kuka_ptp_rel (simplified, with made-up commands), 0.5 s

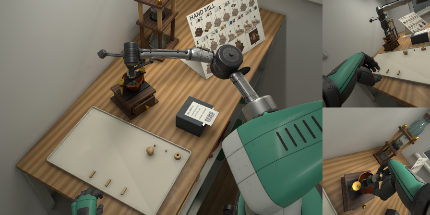R joints 129 50 -105 74 64 -102 93, 616 -433 1037, 4 -3 -100, 22 -98 4, 9, tips 13 31 105, 18 65 108, 6 45 63, -10 42 56, -22 42 51. L joints 67 48 -43 94 115 -57 -35, 564 85 968, 1 -55 -83, -41 76 -51, 16, tips 15 -32 124, 21 -62 125, 4 -62 125, -13 -63 122, -28 -65 109. Torso joints 173. Base. Camera 256 473 2004, 16 -61 -78, -97 -25 -1

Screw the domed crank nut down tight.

R: GRIP(20.9)
R: SET_thumb({thumb_x 3.5, thumb_y -9.9, thumb_z 0.7})
R: SET_index({index_x -0.6, index_y 4.8, index_z -0.4})
R: SET_middle({middle_x 0.0, middle_y -2.2, middle_z 8.1})
R: SET_ring({ring_x 0.5, ring_y -1.0, ring_z 5.3})
R: SET_little({little_x 0.1, little_y -1.8, little_z 5.0})
L: PTP_REL {A1 -0.03, A2 0.02, A3 0.03, A4 -0.02, A5 0.04, A6 -0.01, A7 -0.05}
L: GRIP(15.7)
